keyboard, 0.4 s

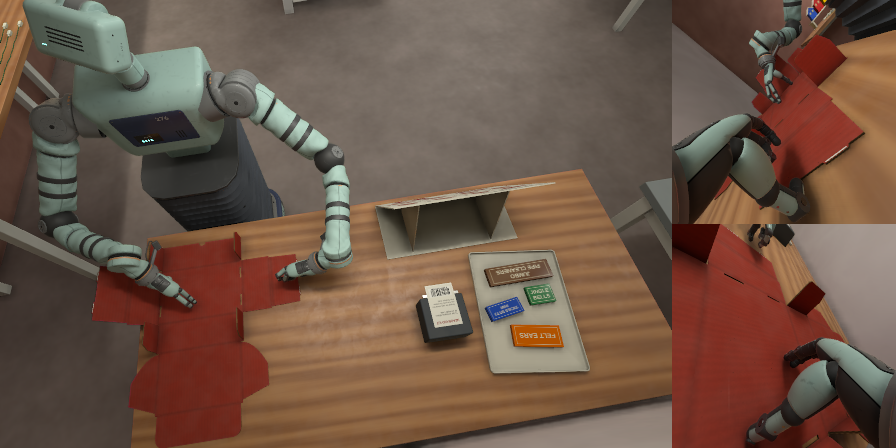R -511 1040 271, 0 100 -1, 80 -1 -59, 81, tips 13 -10 103, 18 89 104, 3 89 104. L -175 1036 315, -30 95 -9, 91 31 27, 32, tips 13 -8 91, 13 -69 92, 5 -37 62. Base. Camera 1053, -4 90 43, 100 4 0

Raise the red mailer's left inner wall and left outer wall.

R> middle 0 1 1 L> f6 w1
